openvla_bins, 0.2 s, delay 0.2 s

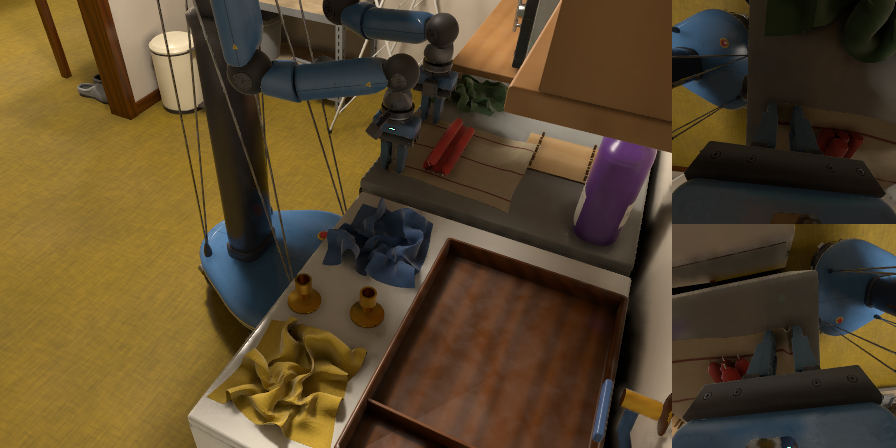R 130 -135 1266, 0 74 67, -89 -30 34, 25. L 240 -274 1419, 0 75 67, 89 31 -34, 21. Base. Camera 1610, 0 -74 -67

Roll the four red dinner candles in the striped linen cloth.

130 128 127 128 127 129 52 129 129 128 128 128 128 42 128 128 128
